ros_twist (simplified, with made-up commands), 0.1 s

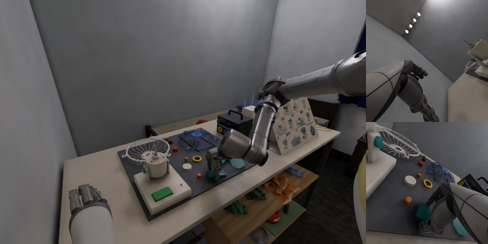R 488 -199 25, 0 0 -100, 81 -59 0, 27, tips 14 21 134, 16 81 136, 7 47 80, -11 43 71. L 544 256 157, 81 -3 -59, -56 29 -78, 104, tips 9 10 133, 25 -112 135, 7 -113 135, -11 -113 131. Base. Camera 210 315 507, 60 -69 -39, -76 -65 -1

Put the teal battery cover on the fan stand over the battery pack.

right_twist: {linear: {x: 0.000, y: 0.000, z: 0.000}, angular: {x: 0.00, y: 0.00, z: 0.00}}
right_gripper: {position: 0.010}
right_thumb: {thumb_x: 0.010, thumb_y: 0.106, thumb_z: -0.020}
right_index: {index_x: 0.014, index_y: -0.098, index_z: -0.024}
right_middle: {middle_x: 0.000, middle_y: 0.000, middle_z: -0.026}
right_ring: {ring_x: 0.000, ring_y: -0.001, ring_z: -0.016}
left_twist: {linear: {x: 0.000, y: 0.000, z: 0.000}, angular: {x: 0.00, y: 0.00, z: 0.00}}
left_gripper: {position: 0.104}
left_thumb: {thumb_x: 0.000, thumb_y: 0.000, thumb_z: 0.000}
left_index: {index_x: 0.000, index_y: 0.000, index_z: 0.000}
left_middle: {middle_x: 0.000, middle_y: 0.000, middle_z: 0.000}
left_ring: {ring_x: 0.000, ring_y: 0.000, ring_z: 0.000}
cmd_vel: {linear: {x: 0.000, y: 0.000}, angular: {z: 0.00}}
